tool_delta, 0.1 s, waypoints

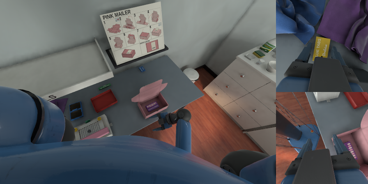R 105 721 164, -66 75 -3, -26 -20 95, 72. L -800 835 121, -23 87 44, 88 0 47, 68. Base. Head 10 60. Camera 856, 0 87 50, 100 0 0

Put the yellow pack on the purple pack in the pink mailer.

R500500499499500501500 L500501502500500500478 B500500500 E500500
